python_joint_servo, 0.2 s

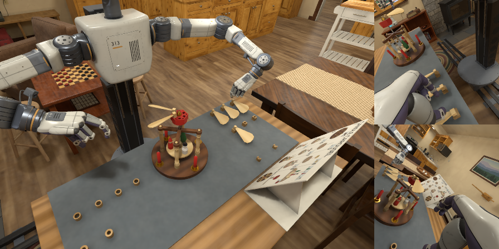R joints 71 80 -61 101 133 -57 -52, 517 -305 292, 19 36 -91, 43 81 41, 70, tips 15 4 124, 24 89 125, 7 89 126, -10 40 66, -21 39 60. L joints 82 73 -97 76 129 -88 -89, 435 443 98, -24 0 -97, 2 100 0, 12, tips 15 -28 124, 15 -66 125, 6 -44 74, -10 -41 66, -21 -39 59. Torso joints 702. Base. Camera 1019 -356 746, -57 46 -68, 61 79 2
right.servo_j([1.246, 1.394, -1.066, 1.764, 2.319, -0.989, -0.899])
right.gripper.move(0.070)
right.move_thumb(0.015, 0.004, 0.124)
right.move_index(0.024, 0.089, 0.125)
right.move_middle(0.007, 0.089, 0.126)
right.move_ring(-0.010, 0.040, 0.066)
right.move_little(-0.021, 0.039, 0.060)
left.servo_j([1.437, 1.274, -1.696, 1.332, 2.248, -1.534, -1.552])
left.gripper.move(0.012)
left.move_thumb(0.015, -0.028, 0.124)
left.move_index(0.015, -0.066, 0.125)
left.move_middle(0.006, -0.044, 0.074)
left.move_ring(-0.010, -0.041, 0.066)
left.move_little(-0.021, -0.039, 0.059)
torso.move(0.702)
base.move(0.000, 0.000, 0.000)

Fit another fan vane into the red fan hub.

right.servo_j([1.245, 1.393, -1.066, 1.762, 2.320, -0.989, -0.901])
right.move_index(0.024, 0.090, 0.125)
left.servo_j([1.415, 1.285, -1.696, 1.296, 2.247, -1.527, -1.556])
left.gripper.move(0.013)
left.move_thumb(0.016, -0.028, 0.124)
left.move_index(0.016, -0.066, 0.125)
left.move_middle(0.006, -0.044, 0.073)
